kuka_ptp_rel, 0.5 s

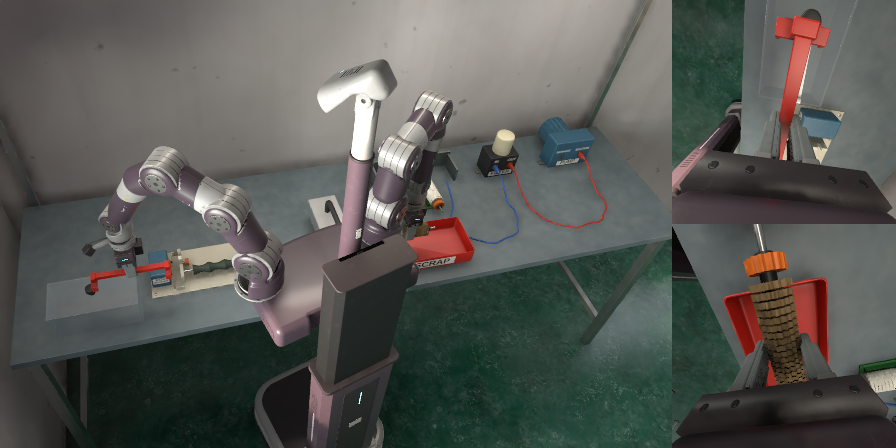R joints 65 13 47 125 0 -5 41, 146 -375 964, 0 0 -100, 96 -27 0, 45. L joints 45 26 24 99 0 31 -149, 335 459 1037, 1 1 -100, 97 -25 1, 15. Torso joints 832. Base. Camera -791 550 2411, 55 -38 -75, -50 -86 7

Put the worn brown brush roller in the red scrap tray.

R: PTP_REL {A1 8.25, A2 8.23, A3 -6.32, A4 -5.34, A5 -3.63, A6 3.43, A7 -4.62}
R: GRIP(35.0)
L: PTP_REL {A1 0.01, A2 -0.96, A3 2.35, A4 -1.52, A5 0.01, A6 0.13, A7 -0.02}
L: GRIP(0.0)
SET_torso({t1 2.0})
